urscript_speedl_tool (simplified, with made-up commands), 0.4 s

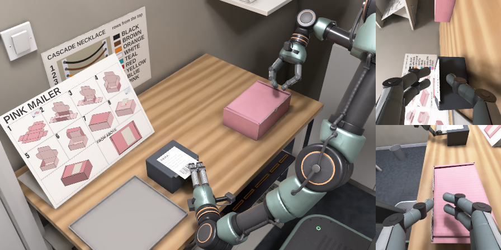R 304 790 1121, -40 69 -60, -79 7 61, 15, tips 0 -16 144, 12 16 145, -12 17 145. L 10 849 773, -18 10 98, 2 99 -10, 27, tips 0 23 146, 12 -21 147, -12 -21 146. Base. Camera 927, -1 65 76, 100 1 0

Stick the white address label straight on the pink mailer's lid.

right: speedl(in_tool([0.001, -0.001, -0.001, 0.00, 0.00, 0.00]), a=5)
right: rq_move(215)
right: set_thumb([0.000, -0.011, 0.006])
right: set_index([0.000, 0.008, 0.005])
right: set_middle([0.000, 0.008, 0.006])
left: speedl(in_tool([-0.017, -0.001, 0.029, 0.10, -0.01, -0.01]), a=5)
left: rq_move(202)
left: set_thumb([0.000, 0.000, 0.000])
left: set_index([0.000, 0.000, 0.000])
left: set_middle([0.000, 0.000, 0.000])
set_base([0.000, 0.000, 0.000])
